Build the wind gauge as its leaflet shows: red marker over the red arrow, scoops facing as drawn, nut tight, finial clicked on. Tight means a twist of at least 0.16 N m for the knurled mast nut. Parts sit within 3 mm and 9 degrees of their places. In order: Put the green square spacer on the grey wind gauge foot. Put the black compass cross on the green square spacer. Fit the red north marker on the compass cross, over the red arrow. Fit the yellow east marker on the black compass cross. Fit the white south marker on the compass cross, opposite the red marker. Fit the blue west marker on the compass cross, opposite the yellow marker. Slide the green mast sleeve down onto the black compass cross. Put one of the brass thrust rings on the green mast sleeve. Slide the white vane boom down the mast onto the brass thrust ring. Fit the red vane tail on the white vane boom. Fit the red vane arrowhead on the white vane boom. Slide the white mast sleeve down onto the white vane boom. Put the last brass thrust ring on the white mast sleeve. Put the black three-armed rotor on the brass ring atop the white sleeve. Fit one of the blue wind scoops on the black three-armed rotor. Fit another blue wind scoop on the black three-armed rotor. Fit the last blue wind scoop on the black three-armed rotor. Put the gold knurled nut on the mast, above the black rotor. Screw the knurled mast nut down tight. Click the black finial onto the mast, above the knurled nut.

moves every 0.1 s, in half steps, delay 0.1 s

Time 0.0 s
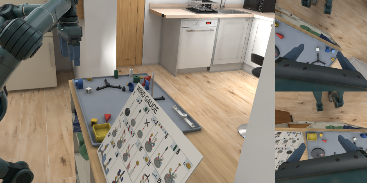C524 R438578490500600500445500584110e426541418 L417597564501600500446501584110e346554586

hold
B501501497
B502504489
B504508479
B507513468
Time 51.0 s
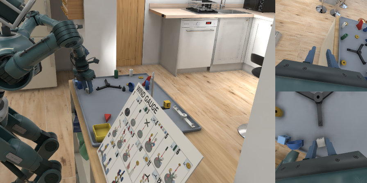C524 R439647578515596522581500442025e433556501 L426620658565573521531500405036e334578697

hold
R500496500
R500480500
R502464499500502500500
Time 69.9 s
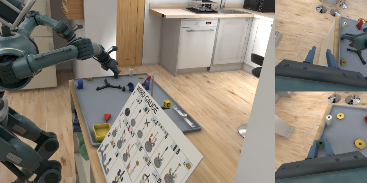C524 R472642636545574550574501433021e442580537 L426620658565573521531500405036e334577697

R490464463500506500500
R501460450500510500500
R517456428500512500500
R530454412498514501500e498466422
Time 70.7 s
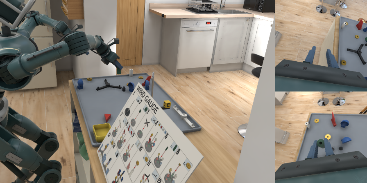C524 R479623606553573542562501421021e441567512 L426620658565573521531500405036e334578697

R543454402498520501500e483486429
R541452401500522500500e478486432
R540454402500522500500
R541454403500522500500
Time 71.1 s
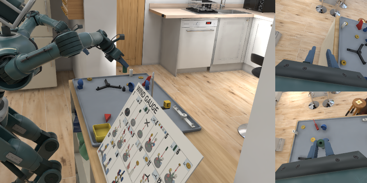C524 R488612584559574533548501413021e437564495 L426620658565573521531500405036e334578697

R541452403498524501500
R541452403498522501500
R540452402500522500500e474494454
R540452402500522500500
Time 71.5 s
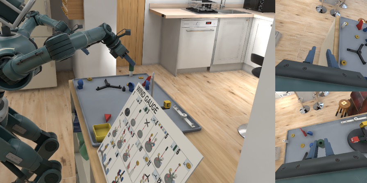C524 R497602563563574523533501406021e432564483 L426620658565573521531500405036e334578697

R540452402499520498500
R539454405499520498500
R539454405500520500500
R540452402500518500500e482498479
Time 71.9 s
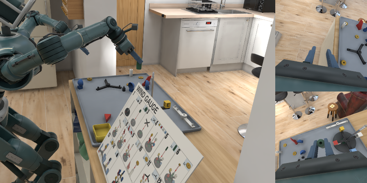C524 R506592541566574513518501402021e427564474 L426620658565573521531500405036e334577697

R537454409500514500500
R533460419500512500500
R524470438499510498500
R517480458499506498500
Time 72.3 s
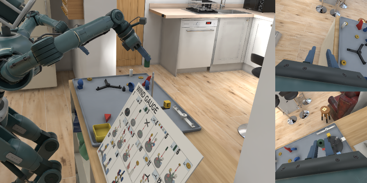C524 R514582522567574506508501400021e424564470 L426620658565573521531500405036e334578697

R509490481
hold
hold
hold
R507500485
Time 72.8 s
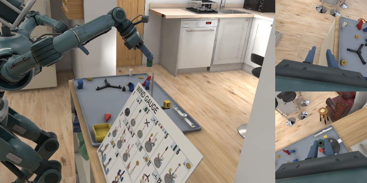C524 R515581519567574505506501400021e424564470 L426620658565573521531500405036e334578697

R515500469
R515502467
R512504472
R509504479
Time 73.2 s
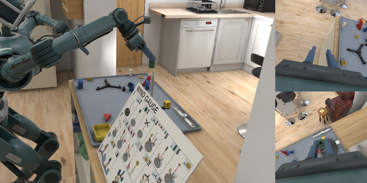C524 R517581514567574505506501400021e424565469 L426620658565573521531500405036e334578697

R507504483499500498500
R506506488
R503508493
R502512496
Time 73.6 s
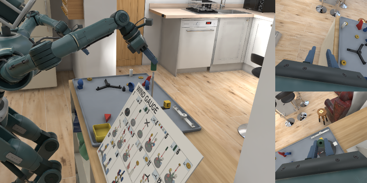C524 R519582510568573505507500400021e423567467 L426620658565573521531500405036e334578697

R500516500
R500530500
R500548500e496512488
R502564499e495518484
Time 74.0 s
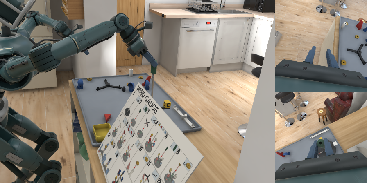C524 R519586510568573505507500400021e423569466 L426620658565573521531500405036e334578697

R500574500e497524482
R500596500
R504618499
R500582500
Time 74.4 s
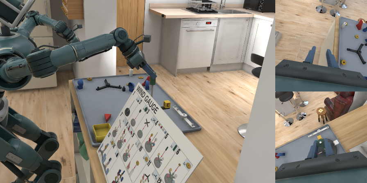C524 R519601509568573504506500400021e422573462 L426620658565573521531500405036e334578697

R500580500
R500576500
R500566500
R500548500e502508499
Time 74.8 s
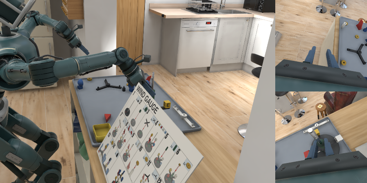C524 R519619509568573505506500400021e423579460 L426620658565573521531500405036e334578697

R500532500
R500516500
R500506500501500502500
hold
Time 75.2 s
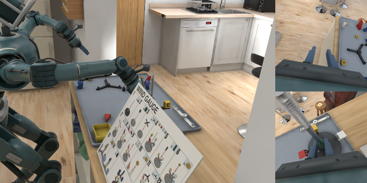C524 R519626509568573505506500400021e423581460 L426620658565573521531500405036e334578697

hold
R500502500500500500515
hold
hold
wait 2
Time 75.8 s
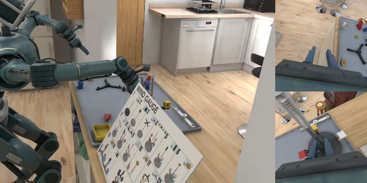C524 R519626509568573505506501400021e423581460 L426620658565573521531500405036e334578697

hold
hold
hold
R498498501
R483492500
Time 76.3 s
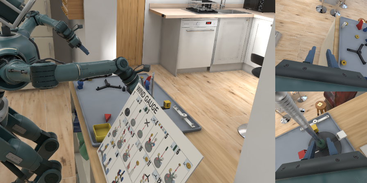C524 R519626509568574505506501400036e423581460 L426620658565573521531500405036e334578697

R466488500500498500508e481516477
R464484511500494500500e483516480
R467484529500492500500
R473480564500492500500
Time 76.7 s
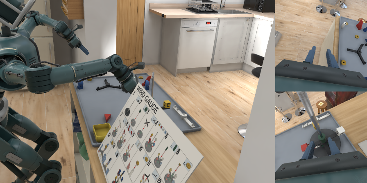C524 R513624511567573507509501400044e420583457 L426620658565573521531500405036e334578697

R475476592500490500500
R477482608498484501500
R481490613498480501500e536470550
R481500613500480500500e536468556
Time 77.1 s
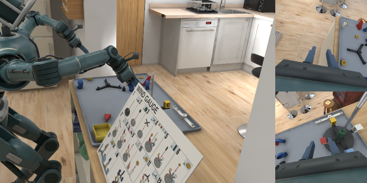C524 R507620531566574513519500402044e425580462 L426620658565573521531500405036e334578697

R481508613500482500500
R480514611501484502500
R481518610501484502500
R482522607502484499500
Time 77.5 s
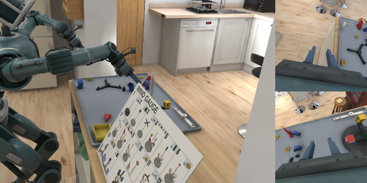C524 R503622556564574521532500405044e433574475 L426620658565573521531500405036e334577697

R482526607502484499500e531496574
R481528610500484500500e528494579
R482526607500484500500
R480528609500484500500
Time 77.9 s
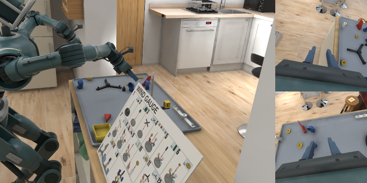C524 R499628580561574529543500410044e440574492 L426620658565573521531500405036e334578697

R482528607500484500500
R482526602502486499500
R483522592502490499500e506508577
R487516567500492500500e502506558
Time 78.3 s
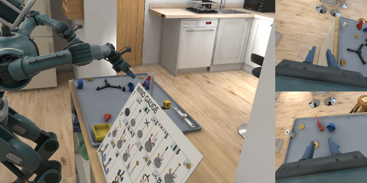C524 R495634603557574535552501415044e445577510 L426620658565573521531500405036e334577697

R492510543e501510536
R497506520e500506517
hold
hold
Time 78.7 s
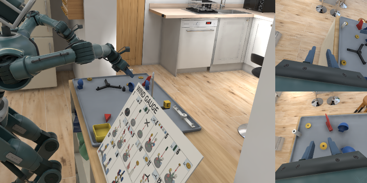C524 R493636611556574537554500416044e445578519 L426620658565573521531500405036e334578697

hold
hold
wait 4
R500520500
R500540500
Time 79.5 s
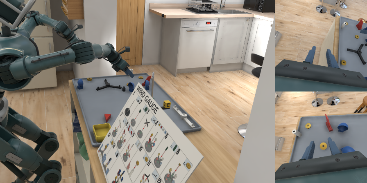C524 R493635611556574537554501416044e445578519 L426620658565573521531500405036e334578697

R500550500
R500548500
R500540500
R500532500
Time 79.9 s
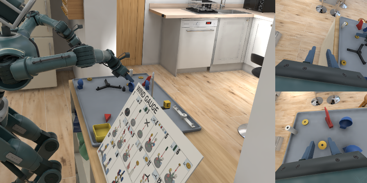C524 R493645611556574537554501416044e446583520 L426620658565573521531500405036e334578697

R500516500
hold
R500502500
R500502500500498500460
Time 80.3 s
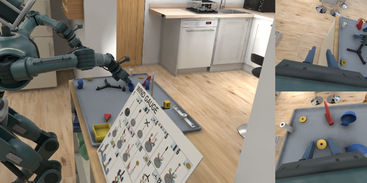C524 R493649611556574537554501416044e446586520 L426620658565573521531500405036e334578697

R500502500500498500460
R500502500500500500460
R500502500500502500467
hold
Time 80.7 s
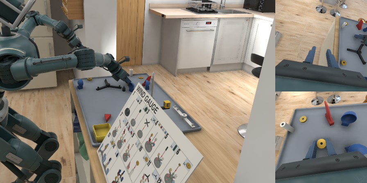C524 R493649611556574537555501416029e446586520 L426620658565573521531500405036e334578697

hold
R500492500
R500474500
R504456492500502500500e494468492
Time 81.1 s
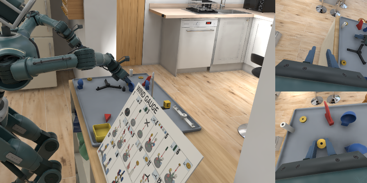C524 R493648611556574537554501416028e446585520 L426620658565573521531500405036e334578697

R506450478500506500500e494466482
R511446455500510500500e493468460
R517442428500512500500e491466440
R520440411500512500500
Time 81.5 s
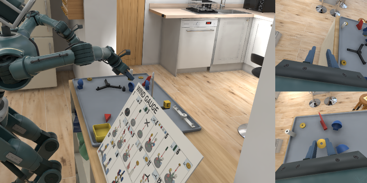C524 R495637604558574534550501413028e445579516 L426620658565574521531500405036e334578697

R522442405500514500500
R523446406500516500500
R525444405498516501500
R522444405498518501500e474478437
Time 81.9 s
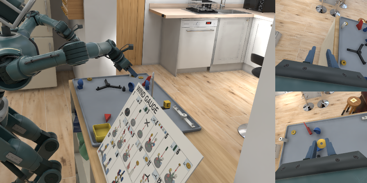C524 R500624583562574528540501408028e442573499 L426620658565573521531500405036e334578697

R522444405500518500500e472478441
R522444405500518500500
R523444402500518500500
R524444404500518500500
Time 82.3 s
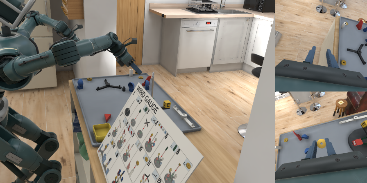C524 R505611562565574519528501404028e436569485 L426620658565573521531500405036e334578697

R524444404500518500500
R522444405498516501500
R522444405498516501500e473492466
R522446408500514500500e476492470
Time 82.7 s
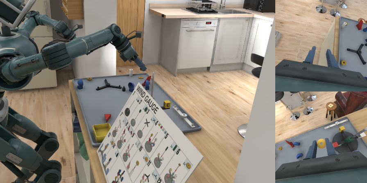C524 R509601543566574512517501401028e430569475 L426620658565573521531500405036e334578697

R521448413499512498500e478496474
R517458428499510498500
R511472450500508500500
R507482473
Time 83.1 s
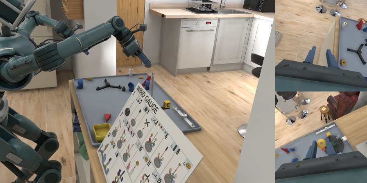C524 R514589523567574505507501400028e426568469 L426620658565573521531500405036e334578697

hold
R500498497
hold
hold
R507502483
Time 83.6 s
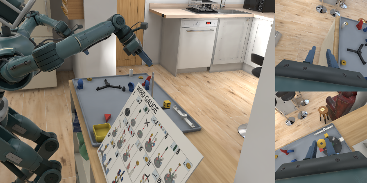C524 R514587521567574505506501400028e425568468 L426620658565573521531500405036e334578697

R515502462
R515504457
R511502465498500501500
R510502473
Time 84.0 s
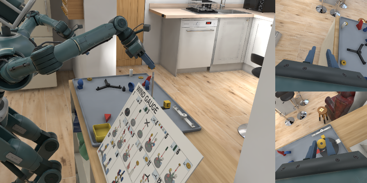C524 R517588514567574505506501400028e424570466 L426620658565573521531500405036e334578697

R508504480
R505506486
R503506490
R502510496
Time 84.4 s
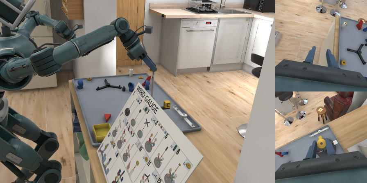C524 R519589510567574504506500400028e424571465 L426620658565573521531500405036e334578697

R502518499
R500536500
R500556500
R500574500e497522485
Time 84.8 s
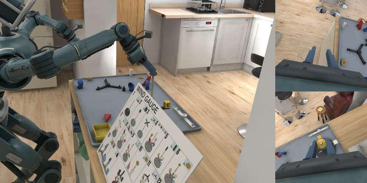C524 R519595509567574504506500400028e424573464 L426620658565573521531500405036e334578697

R500586500e495524484
R499618498e501530487
R502606499
R499558498
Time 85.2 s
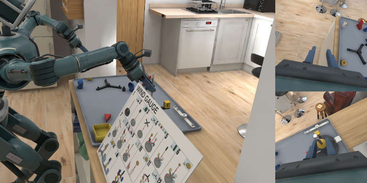C524 R519611509567574504506500400028e423578461 L426620658564574521531500405036e334577697

R500542500
R500522500
hold
hold
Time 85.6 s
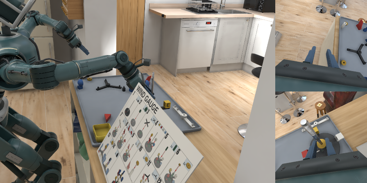C524 R519621509567574504506500400028e423582460 L426620658565573521531500405036e334577697

hold
R500500500500500500516
hold
hold
hold
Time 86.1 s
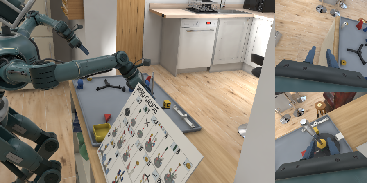C524 R519621509567574504506500400044e423582460 L426620658565573521531500405036e334577697

R492496499
R477492499
R460486497500494500500
R449482490500488500500
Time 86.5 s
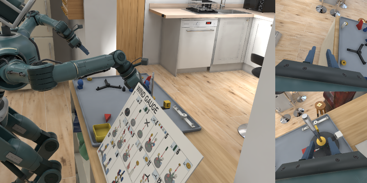C524 R515620509567574504507500400044e422582458 L426620658565573521531500405036e334577697

R436480480500484500500
R423476469500482500500
R416476462500482500500
R415476461501480502500
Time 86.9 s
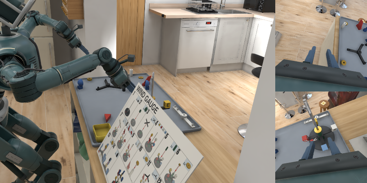C524 R500615504566574512519500402044e411588449 L426620658565573521531500405036e334577697

R423478462501480502500
R430480465500482500500
R443486472500488500500
R461490481501492502500e473530493
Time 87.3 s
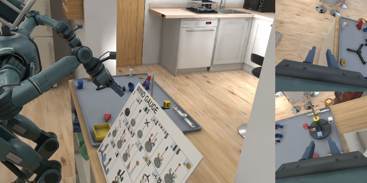C524 R484610496565573521532500405044e396599441 L426620658565573521531500405036e334577697

R477494489e489520498
hold
hold
hold
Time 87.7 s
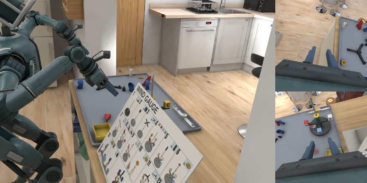C524 R480609494563574523534500406044e393604440 L426620658565573521531500405036e334578697

B500498503
B498494512
B496489525
B495484538
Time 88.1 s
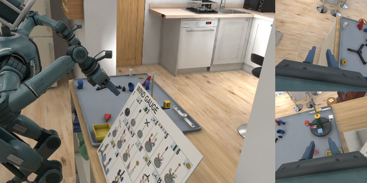C524 R481609495563574525536500407044e395604439 L424620659564573522533500406036e332578696

B494478550
B493473560
B492470566
B492469571
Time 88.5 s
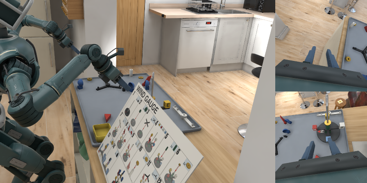C524 R491609508558574534550500414044e413604439 L408620660560573532548500412036e314578684

B492468574
B492467575
B492468571
B492471567
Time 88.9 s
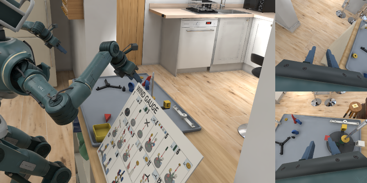C524 R502609529549574546568500427044e440604444 L387620658551573545566500425036e290578661

B493474559
R500500500 B494478550
B495484538
B497489526
